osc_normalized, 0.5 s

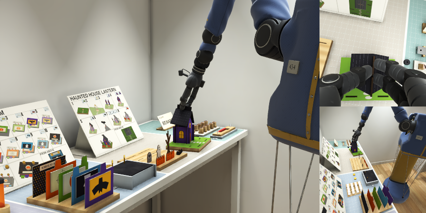R 115 -874 180, 24 -34 -91, -73 -69 6, 0, tips 0 -11 176, 15 10 178, -15 9 178. Base. Camera 1143 1126 551, -41 -90 -17, -91 41 0

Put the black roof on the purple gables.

[0.004, 0.018, -0.059, -0.026, 0.047, 0.060, 1.00, 0.000, 0.000, 0.000, 0.000, 0.000, 0.000, 0.000, 0.000, 0.000, 0.000, 0.000, 0.000]
